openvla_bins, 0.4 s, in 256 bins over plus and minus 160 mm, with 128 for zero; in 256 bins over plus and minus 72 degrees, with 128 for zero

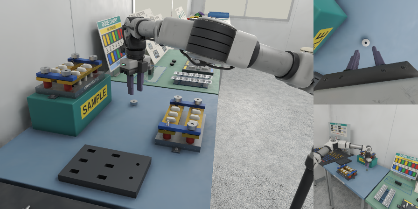R -79 -55 937, -4 90 43, 63 -31 71, 37. Base. Camera 429, 4 -90 -44

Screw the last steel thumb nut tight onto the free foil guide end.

124 140 140 128 123 125 87 128 128 128
